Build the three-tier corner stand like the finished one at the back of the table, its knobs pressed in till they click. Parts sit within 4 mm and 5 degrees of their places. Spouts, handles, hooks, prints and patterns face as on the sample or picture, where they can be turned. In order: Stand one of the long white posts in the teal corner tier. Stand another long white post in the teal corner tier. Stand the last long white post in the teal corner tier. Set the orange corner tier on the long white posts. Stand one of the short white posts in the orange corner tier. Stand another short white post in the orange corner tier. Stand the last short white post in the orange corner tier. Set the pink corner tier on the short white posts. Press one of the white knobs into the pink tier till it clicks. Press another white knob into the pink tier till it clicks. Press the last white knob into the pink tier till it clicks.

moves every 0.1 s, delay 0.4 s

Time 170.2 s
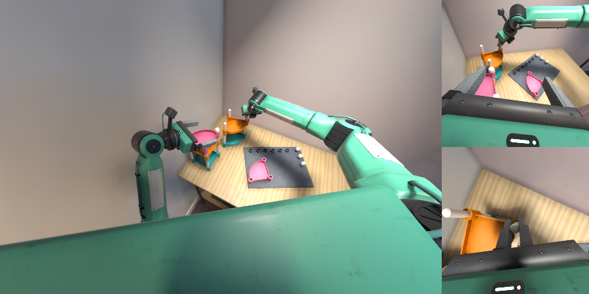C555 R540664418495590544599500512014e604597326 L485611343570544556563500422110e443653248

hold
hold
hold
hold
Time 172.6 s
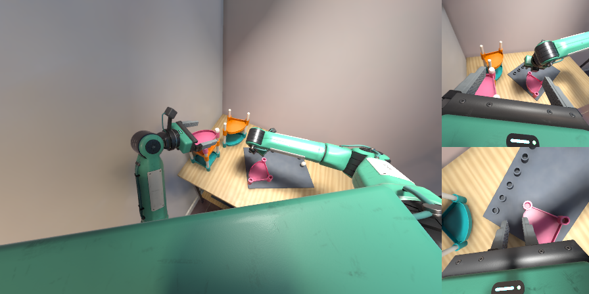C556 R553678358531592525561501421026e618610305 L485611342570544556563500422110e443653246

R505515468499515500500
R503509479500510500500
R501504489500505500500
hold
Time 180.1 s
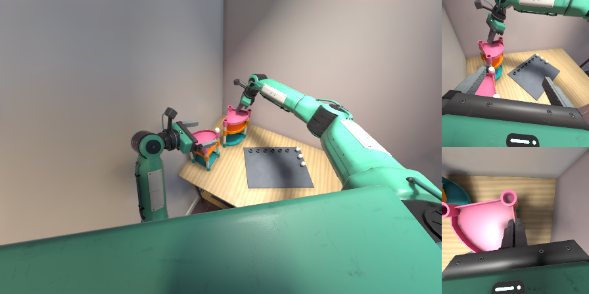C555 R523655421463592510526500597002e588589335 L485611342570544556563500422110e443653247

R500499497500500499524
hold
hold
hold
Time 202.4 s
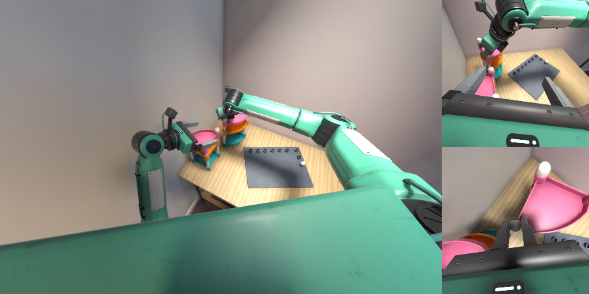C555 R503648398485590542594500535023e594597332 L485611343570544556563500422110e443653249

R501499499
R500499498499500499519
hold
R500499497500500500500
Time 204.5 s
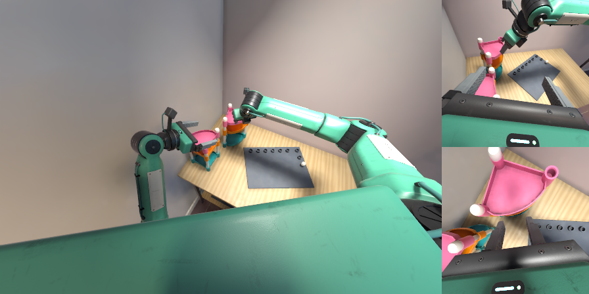C556 R527648388491591541598500521042e611595321 L485611342570544556563500422110e443653246

R547519484500510500500
R546519484500510499500
R546519484500510499500
R546520484500510500500
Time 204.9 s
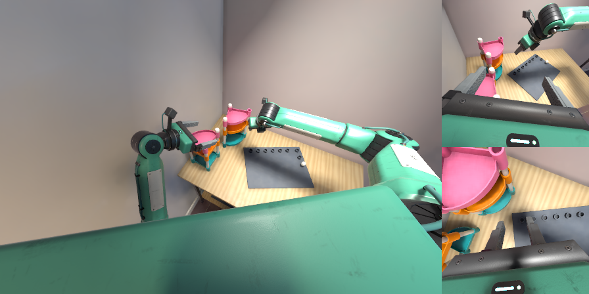C556 R547656382497591542600500506042e625594310 L485611342570544556563500422110e443653246

R546520484500510500500e519490478
R546520484500510500500
R546520485500510500500
R545521484500510500500
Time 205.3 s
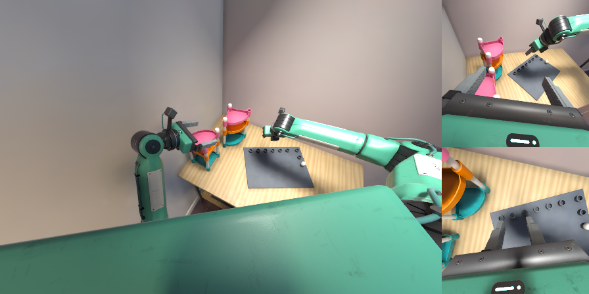C556 R568664376504591542600500491042e636592298 L485611342570544556563500422110e443653246

R545521484500510500500
R545522484500510499500
R545522485500510499500
R545523485500510500500
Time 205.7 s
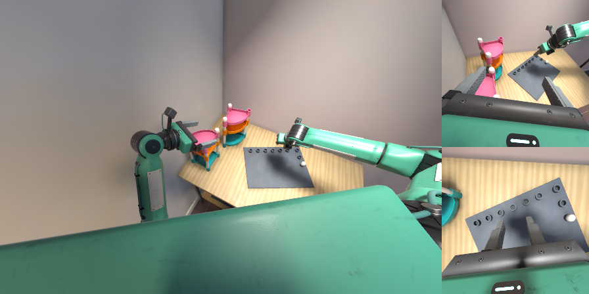C556 R588674370510591540597500476042e644588288 L485611342570544556563500422110e443653247

R544523485500509500500
R540523486500508500500
R534521487500508500500e502499496
R524516490500506500500
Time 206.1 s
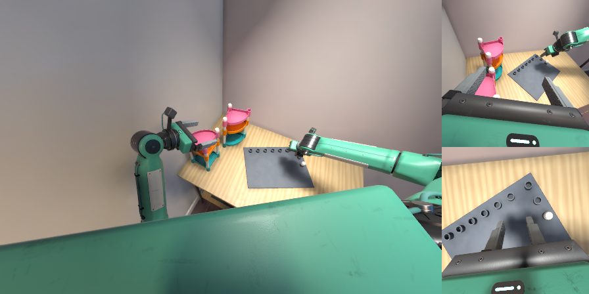C556 R608684363516591538592500461042e648585281 L485611342570544556563500422110e442653247

R515510495501503500500
R507505497
R502500498500501499500
hold
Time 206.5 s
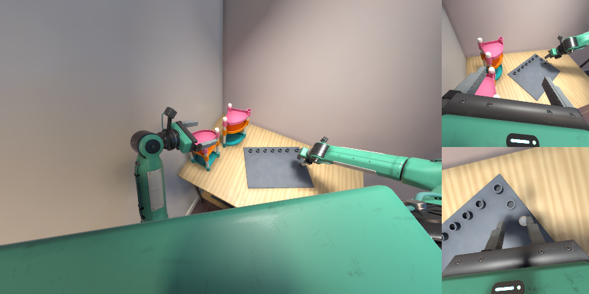C556 R624694358520591536587500450042e650584277 L485611342570544556563500422110e442653247

hold
R498509499
R498519499500499500500
R498521498
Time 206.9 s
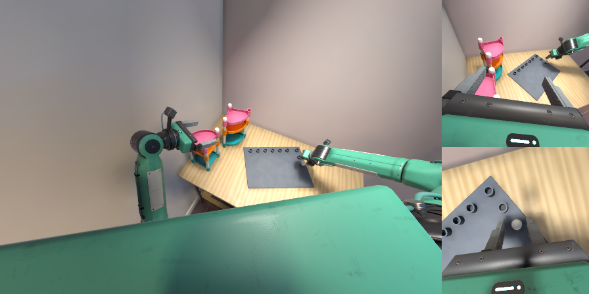C556 R627696357522591536586500448042e650584276 L485611342570544556563500422110e442653247

R499516499
R499508499
hold
hold
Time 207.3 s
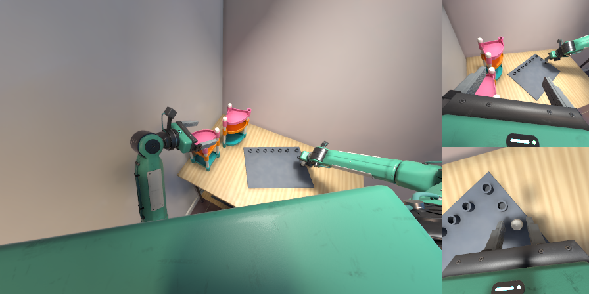C556 R627702357521591536586500449042e649587277 L485611342570544556563500422110e442653247

R499499499500500500460
R499499499500500500460
R499499499500500500469
hold
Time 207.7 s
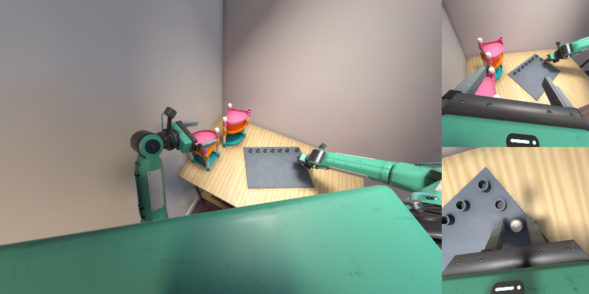C556 R627705357521591536586500449042e647590278 L485611342570544556563500422110e442653247

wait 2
R500491499
R499483499
R498475500
R494470501
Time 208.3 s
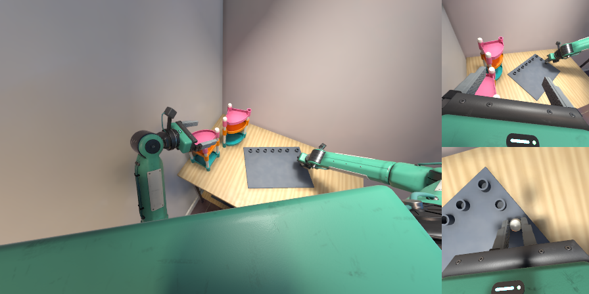C556 R627705357521591536586500449022e647590278 L485611342570544556563500422110e442653247

R488467506500498500500
R480467511500496500500
R472468517500494500500e498495509
R465468521500492500500e496498512
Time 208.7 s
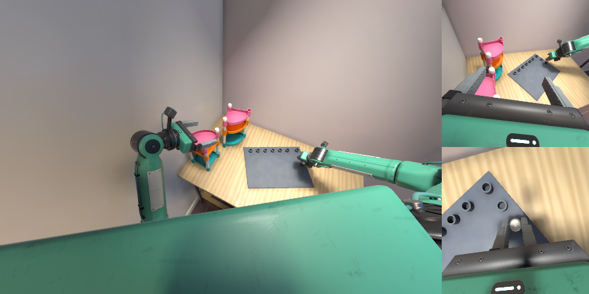C556 R627701357521591536586500449023e649586277 L485611342570544556563500422110e442653247

R461469523500491500500e493502516
R460470523501491500500
R459470524501491500500
R459470524500491500500
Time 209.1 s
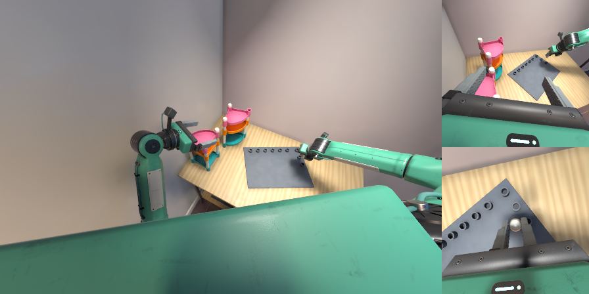C556 R619686362519591537589500454023e650582278 L485611342570544556563500422110e442653247

R459471524500491500500
R460472524500491500500
R459472525500491500500
R459472525501491500500
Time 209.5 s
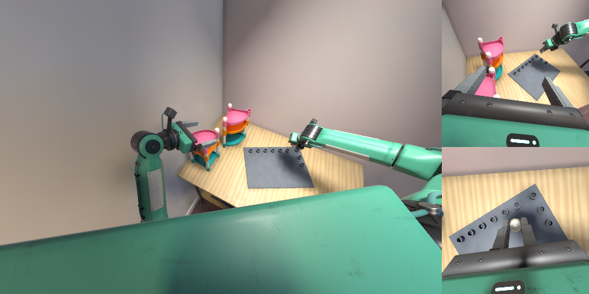C556 R602673372514591540594500466023e647583284 L485611342570544556563500422110e442653246

R458473524501491500500e479504529
R458474524500491500500e477502530
R458474525500491500500
R457475525500491500500
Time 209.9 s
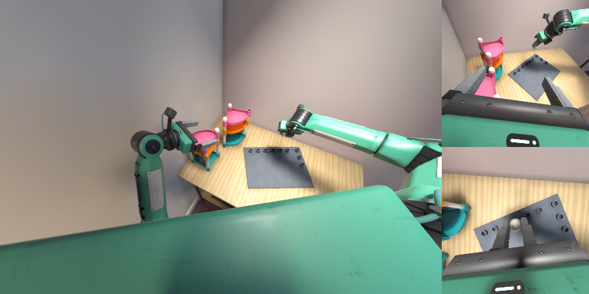C556 R585661384508591541598500480023e641587294 L485611342570544556563500422110e442653246

R457477525501491500500
R457479525501492500500
R459482524500492500500
R463486521500493500500
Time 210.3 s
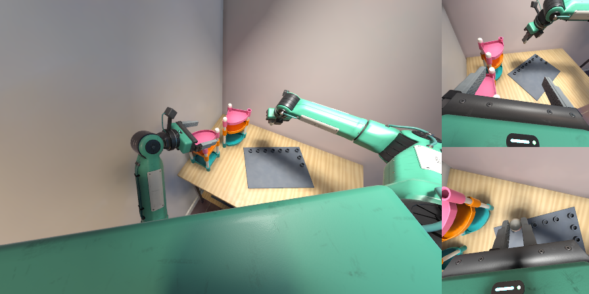C556 R567650395503591542600500493023e632588306 L485611342570544556563500422110e443653246

R472492516501495500500
R482496510501497500500
R491497504
hold
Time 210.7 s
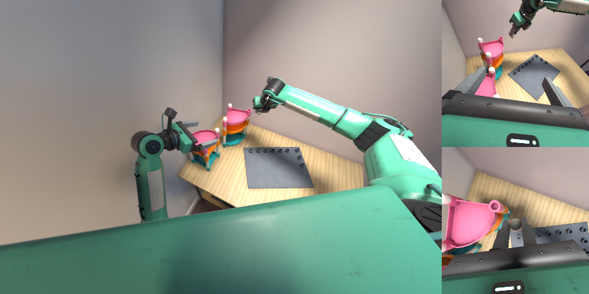C556 R551643405498591542600500505023e619589318 L485611342570544556563500422110e443653246

hold
hold
R497502508
R496504516
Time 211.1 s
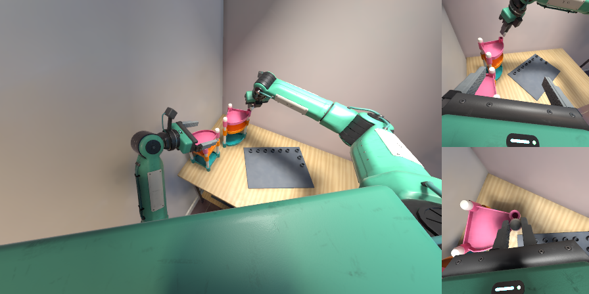C556 R541640411495591542599500511023e612589323 L485611342570544556563500422110e443653246

R496507512
R498508503
R500509498
R501509497
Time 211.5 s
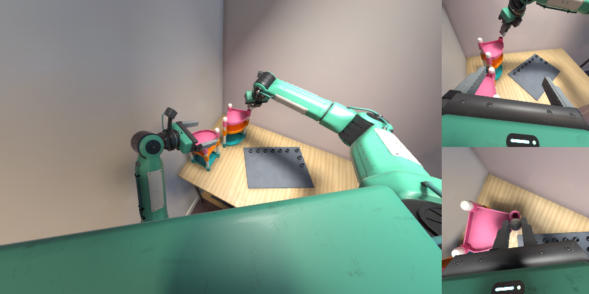C556 R540640413495591542599500511023e610589324 L485611342570544556563500422110e443653246

R500510498
R500511498
R500512499
R500514498
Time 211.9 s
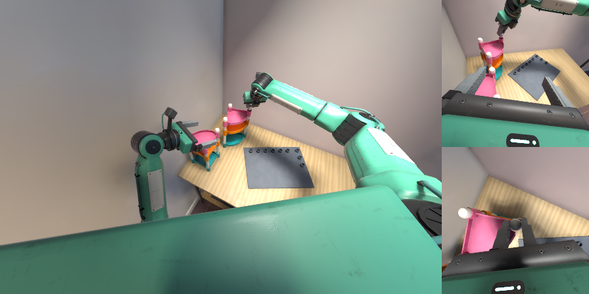C556 R540644416495591542599500511023e608590325 L485611342570544556563500422110e443653246

R501520498499500498500
R501524499
R501525499
hold
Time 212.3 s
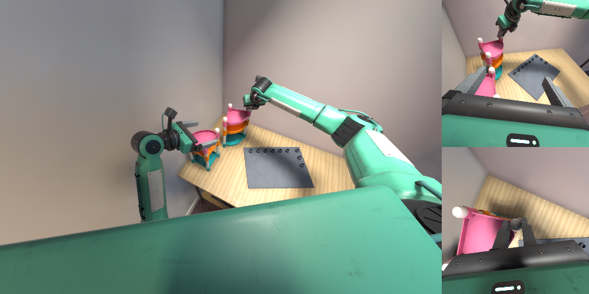C556 R540648416493590543599502511023e608592325 L485611342570544556563500422110e443653246

R502525499
hold
R502523498
R501512498
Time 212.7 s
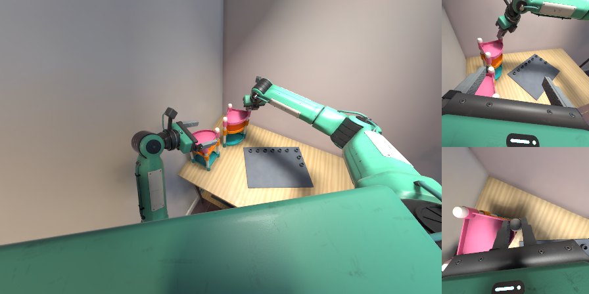C555 R540648418493589544599502511023e607593327 L485611343570544556563500422110e443653248

R500502497
R500499497
R500499497498500498519
R500499496499500498500
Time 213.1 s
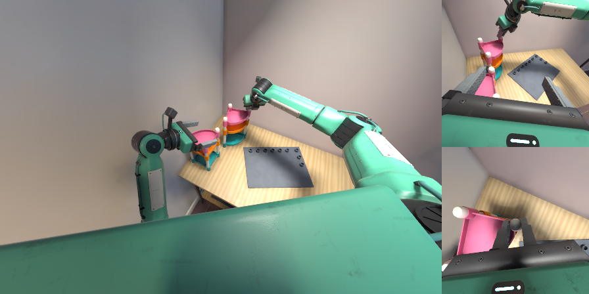C555 R540648418493589544599502512023e608593326 L485611343570544556563500422110e443653248

hold
hold
hold
hold
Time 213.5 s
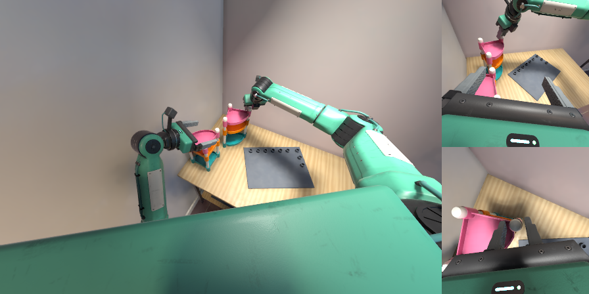C556 R540648416494591542599502512035e608592324 L485611342570545556563500422110e443653246

R499489499
R499478497e502489504
R500471489
R501470480
R502474470
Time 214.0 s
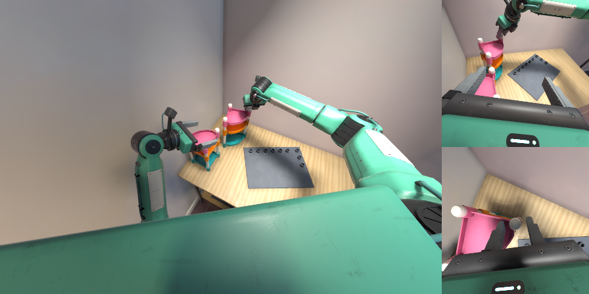C556 R540648416495591542599500512042e607592325 L485611342570544556563500422110e443653246

R503481465500500500538
R503489468
R502494476
R500498487
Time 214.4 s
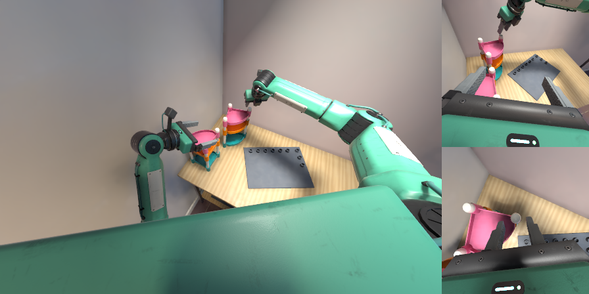C556 R540639413495591542599500512042e612587324 L485611342570544556563500422110e443653246

R499499495
hold
hold
hold
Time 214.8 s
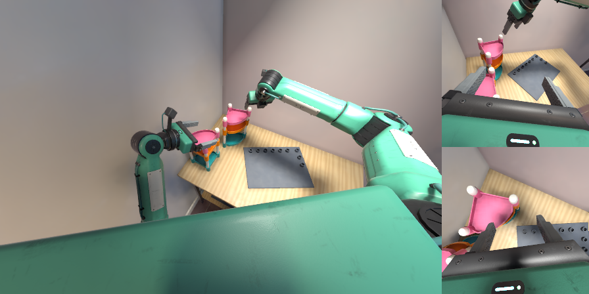C556 R542631399495591542599500512080e619586320 L485611342570544556563500422110e443653246

hold
hold
hold
hold
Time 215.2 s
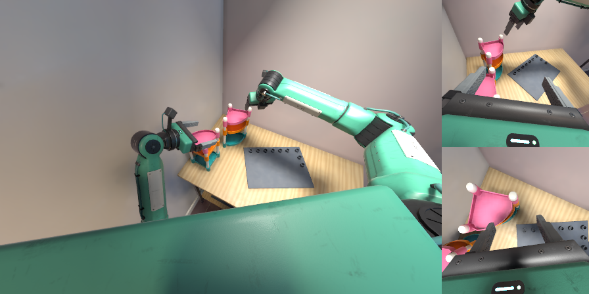C556 R542631398495591542599500512080e620585319 L485611342570544556563500422110e443653246

hold
hold
hold
hold
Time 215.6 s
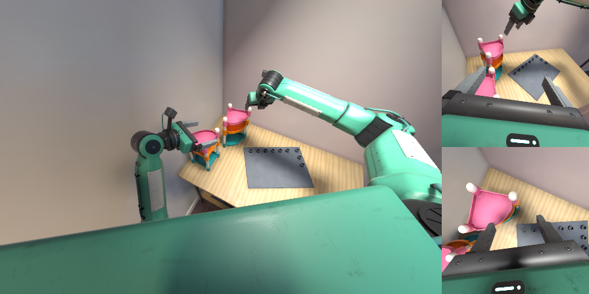C556 R542631398495591542599500512080e620586319 L485611342570544556563500422110e443653246

hold
hold
hold
hold
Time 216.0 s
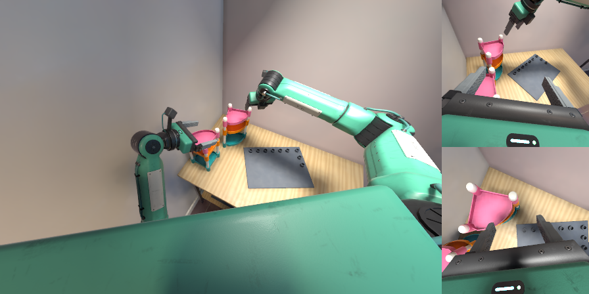C556 R542631398495591542599500512080e620586319 L485611342570544556563500422110e443653246

done
